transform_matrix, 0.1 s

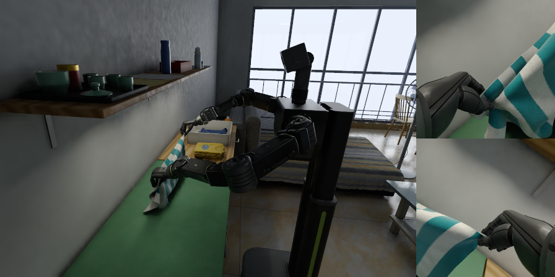R 634 -210 1033, 36 19 -91, 92 8 38, 0, tips 13 34 105, 18 45 106, 4 41 105, -11 38 102, -24 40 92. L 652 192 939, 36 -17 -92, -92 10 -37, 0, tips 12 -30 105, 18 -41 105, 3 -41 107, -10 -38 103, -23 -40 92. Base. Camera 288 1062 1500, 14 -93 -35, -99 -16 2
right matrix: -0.149 0.923 0.356 0.634 0.978 0.083 0.193 -0.210 0.149 0.376 -0.914 1.033; gripper: 0.000; thumb: 0.013 0.034 0.105; index: 0.018 0.045 0.106; middle: 0.004 0.041 0.105; ring: -0.011 0.038 0.102; little: -0.024 0.040 0.092
left matrix: -0.154 -0.922 0.355 0.652 -0.980 0.098 -0.171 0.192 0.123 -0.375 -0.919 0.939; gripper: 0.000; thumb: 0.012 -0.030 0.105; index: 0.018 -0.041 0.105; middle: 0.003 -0.041 0.107; ring: -0.010 -0.038 0.103; little: -0.023 -0.040 0.092
base: 0.000 0.000 0.000

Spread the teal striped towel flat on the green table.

right matrix: -0.151 0.916 0.372 0.602 0.980 0.091 0.175 -0.211 0.126 0.391 -0.912 1.004; thumb: 0.020 0.080 0.073; index: 0.015 0.016 0.090; middle: 0.004 0.030 0.098
left matrix: -0.165 -0.912 0.375 0.629 -0.980 0.108 -0.168 0.192 0.113 -0.395 -0.912 0.918; thumb: 0.020 -0.076 0.074; index: 0.014 -0.015 0.089; middle: 0.005 -0.026 0.097; little: -0.024 -0.041 0.092
